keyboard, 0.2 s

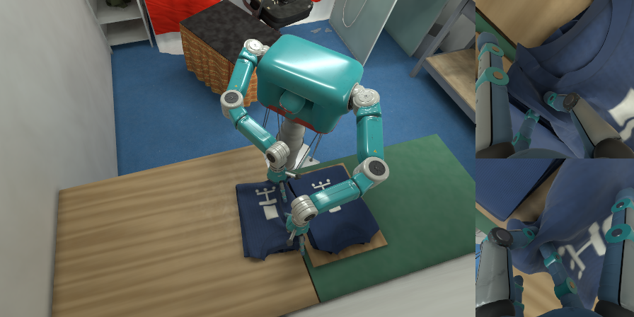R 171 1060 485, 10 98 -16, -95 5 -32, 4, tips 0 -32 122, 85 0 117, 0 -15 117, -76 0 122. L 222 1061 278, 0 99 -12, -96 -3 -28, 2, tips 0 -9 118, 82 0 119, 0 -24 120, -83 0 119. Base. Camera 1132, 0 86 50, 100 0 0

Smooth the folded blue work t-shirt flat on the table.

R> d9 r7 w2 k1 l1 x4 L> d9 r7 w2 k1 x2
